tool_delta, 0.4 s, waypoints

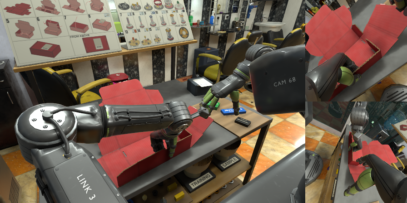R 233 350 527, 0 100 -1, -99 0 -13, 96, tips 19 -9 124, 21 105 124, 4 106 125, -12 107 122, -29 105 102. L 43 471 464, 8 99 -12, 42 -14 -90, 0, tips 15 -34 124, 21 -48 125, 3 -46 124, -12 -45 121, -27 -49 109. Base. Camera 1366, -2 49 87, 100 3 0

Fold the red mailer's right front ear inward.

R501518500499500515467t496523500i500480501m500479500r500479500l501484507 L500507497523496507506t500505500i501492501m499495500r500495500l500495500 B500500500
